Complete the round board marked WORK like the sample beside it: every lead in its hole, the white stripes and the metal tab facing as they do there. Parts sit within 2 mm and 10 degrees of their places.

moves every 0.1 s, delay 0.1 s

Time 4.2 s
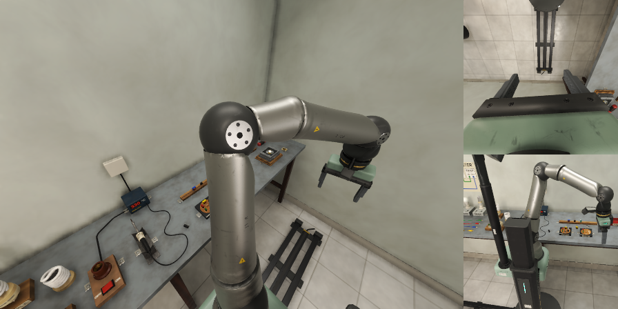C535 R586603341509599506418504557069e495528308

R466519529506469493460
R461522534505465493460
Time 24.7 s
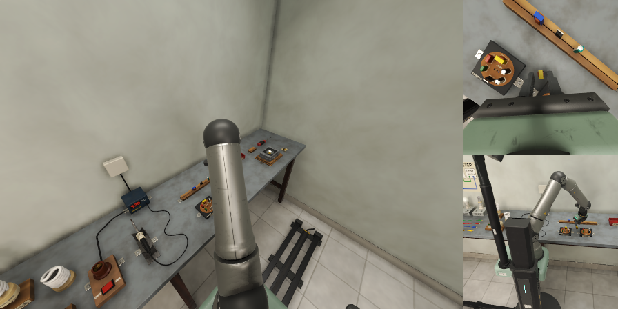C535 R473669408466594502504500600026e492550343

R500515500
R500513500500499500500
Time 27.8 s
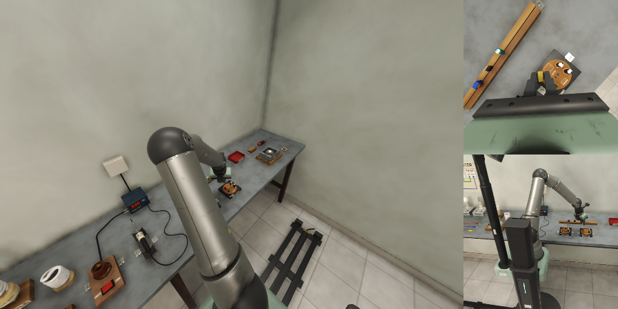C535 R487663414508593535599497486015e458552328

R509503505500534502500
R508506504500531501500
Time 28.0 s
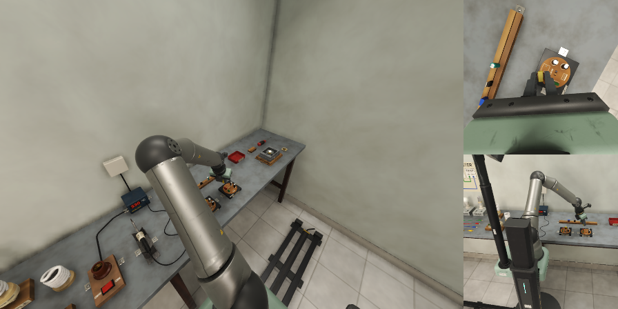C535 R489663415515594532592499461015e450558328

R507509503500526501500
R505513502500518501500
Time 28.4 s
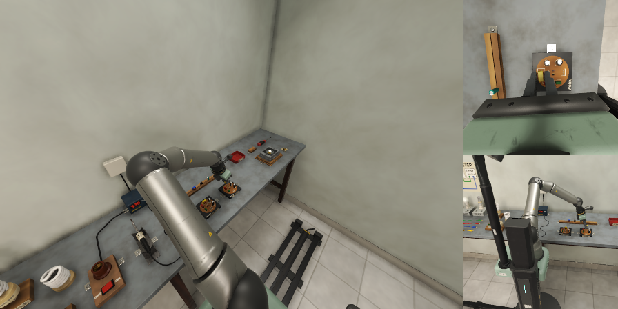C535 R491668416524594525573500432015e442569331

R500504500500501500500
hold
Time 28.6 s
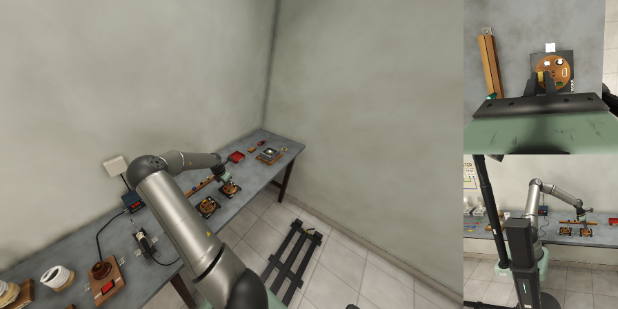C535 R491670417524594525572500431015e442571331

hold
R500502500
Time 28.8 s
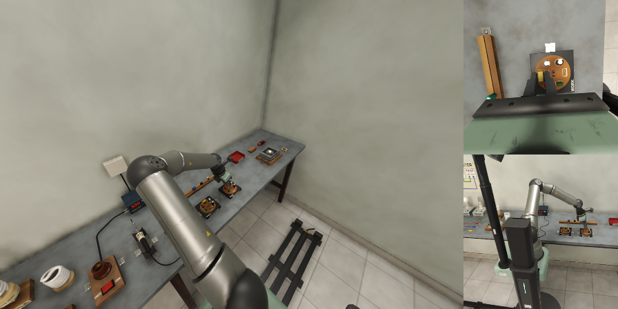C535 R492670416524594525572500430015e442571331

R500505500
R500506500
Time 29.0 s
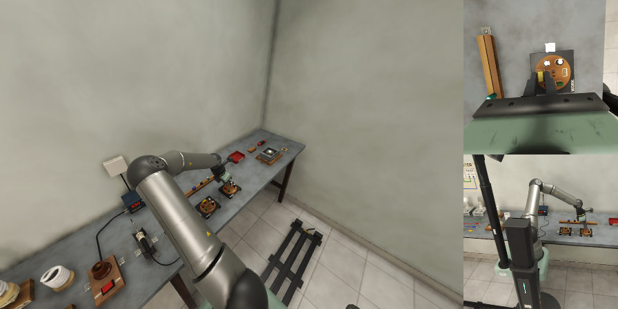C535 R491671416524594525572500430015e442571332

R500505500
R500504500
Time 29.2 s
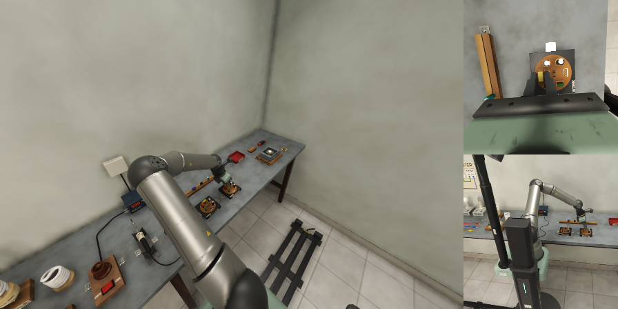C535 R491672416524594525572500431015e442571332

R500504500
R500503500
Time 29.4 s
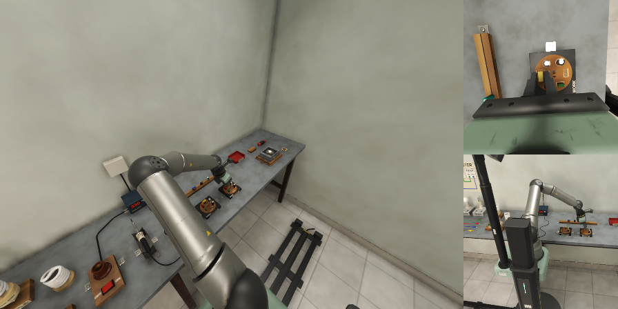C535 R491673416524594525572500430015e442572333

hold
hold
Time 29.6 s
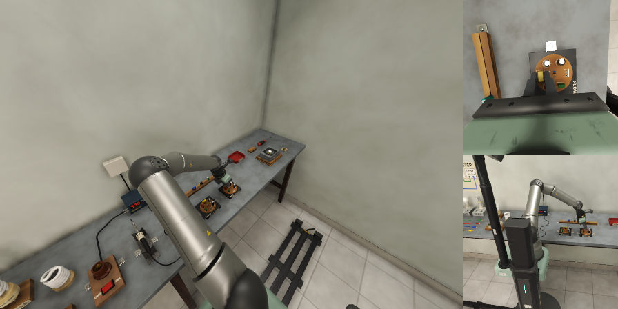C535 R492673416524594525572500430015e442572333

R500500500500500500510
R500500500500500500506
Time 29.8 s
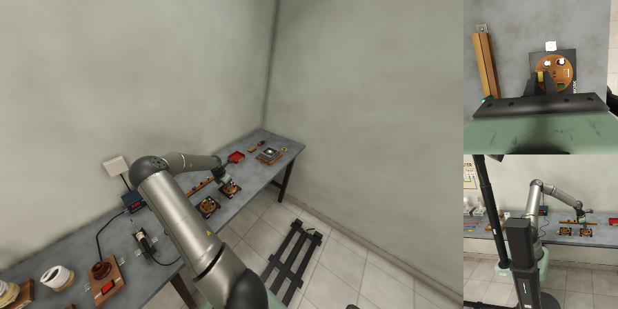C535 R492673416524594525572500430024e442572333

hold
hold
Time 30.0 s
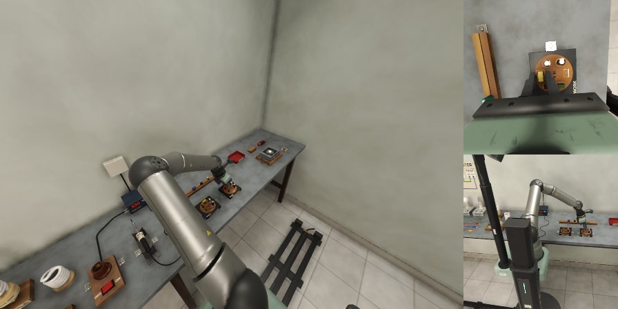C535 R492673416524594525572500430021e442572333

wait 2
R499489500
R495478500
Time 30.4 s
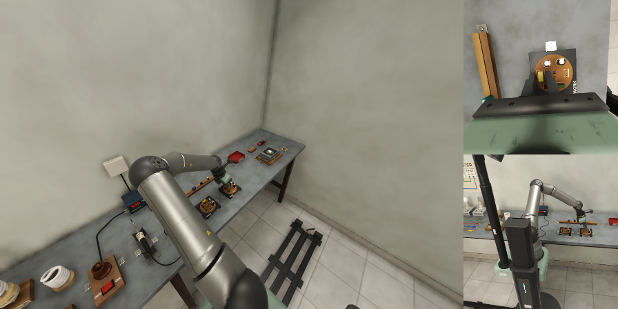C535 R492673416524594524572500430021e442571332

R479475502501501501500
R462479504501502501500
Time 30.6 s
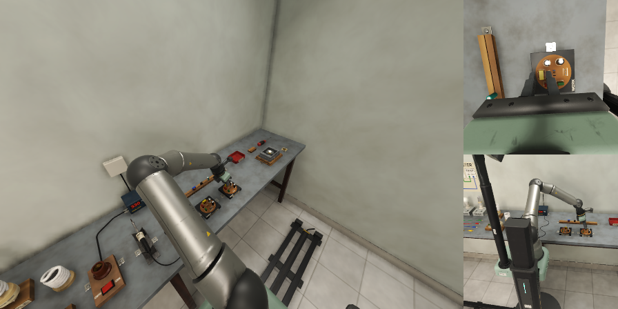C535 R489667417524594525572500430021e440569329

R448486505501503500500
R441494505501503499500e473522482
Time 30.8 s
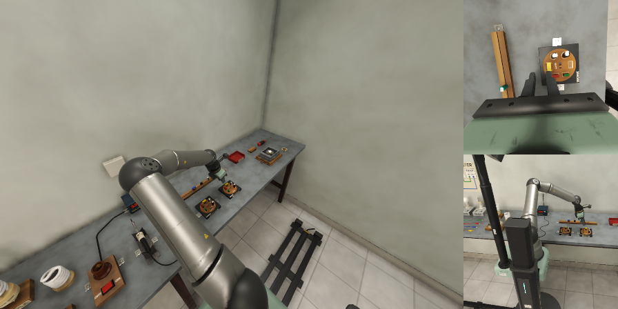C535 R480663418524594525570501429021e436571325

R442499505501502499500e475525485
R451502504501502499500
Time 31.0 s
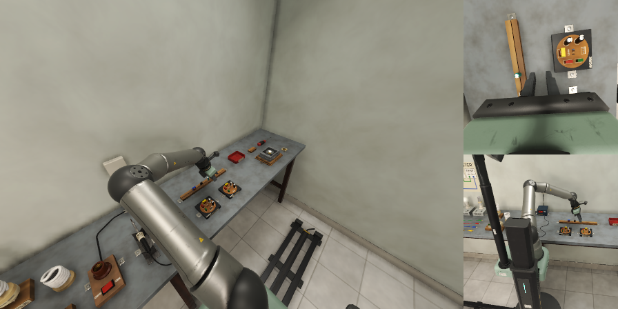C535 R466662419525593525569501427021e430577321

R467507503500502499500
R479510502500501499500
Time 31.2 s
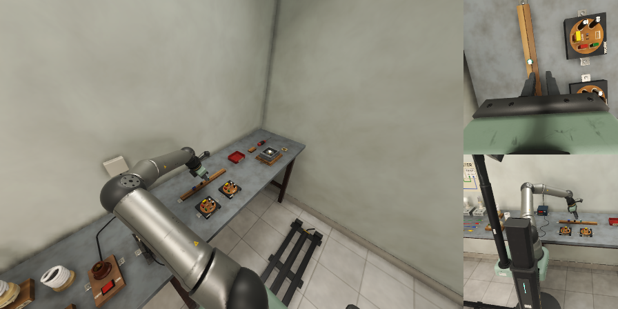C535 R456663420527593525568501426021e427581320

R491507501
hold
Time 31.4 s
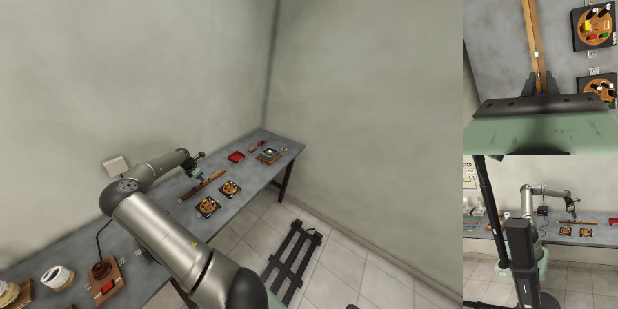C535 R453665420528593525567500426021e426583320

hold
R500501500500499500494
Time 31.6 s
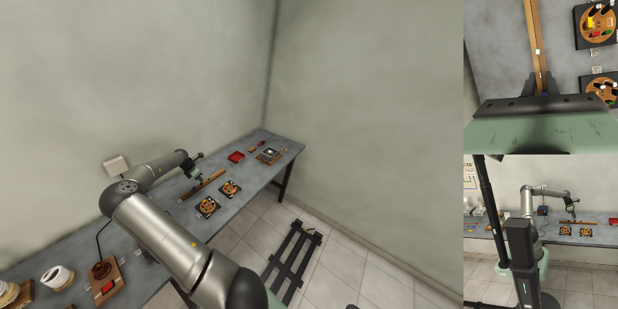C535 R453665420527593525567500426021e426583320

R500503500500498500500
R500507500500496500500
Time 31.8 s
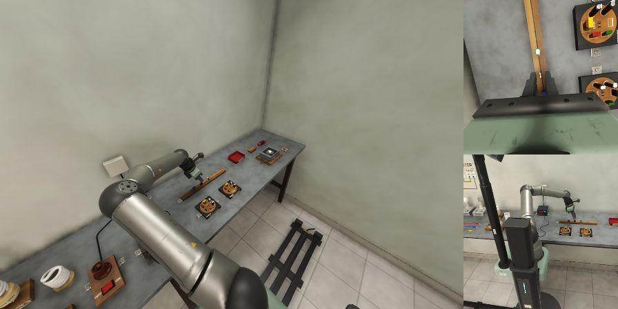C535 R453666420527593526568500427015e426583320

R500511501500495500500
R500513501500496500500
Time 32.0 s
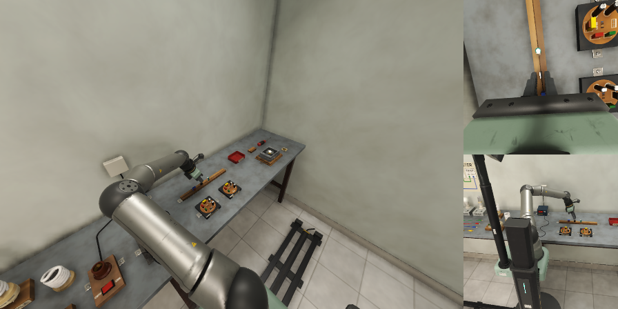C535 R453668420526593527571500430015e427583320

R500513500
R500511499
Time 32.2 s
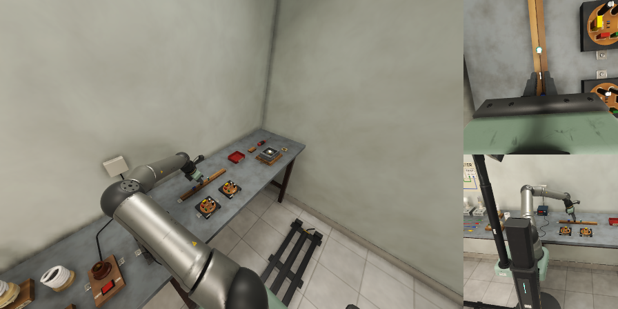C535 R453671420526593527572500431015e426584321

R500508500
hold
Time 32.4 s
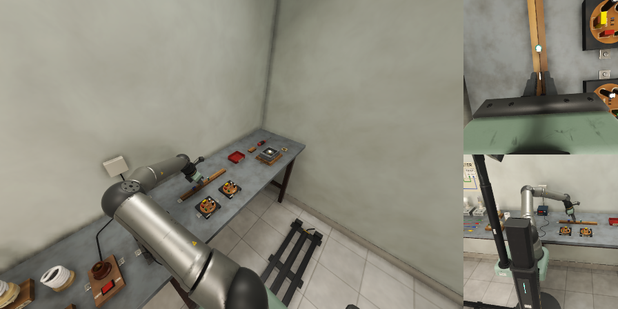C535 R453673420526593527572500431015e426585321

hold
hold
R500500500500500500485
